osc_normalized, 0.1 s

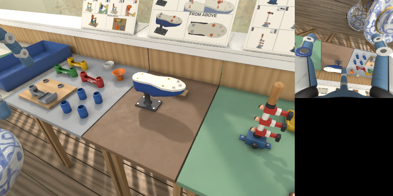R 256 -220 445, 0 0 -100, 0 100 0, 142, tips 0 -82 147, 71 41 147, -71 41 147. Base. Camera 268 -566 589, 52 59 -61, 71 -70 -7

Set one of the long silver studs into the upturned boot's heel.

[0.000, 0.000, 0.000, 0.000, 0.000, 0.000, -1.00, 0.000, 0.000, 0.000, 0.000, 0.000, 0.000, 0.000, 0.000, 0.000, 0.052, -0.053, 0.015]
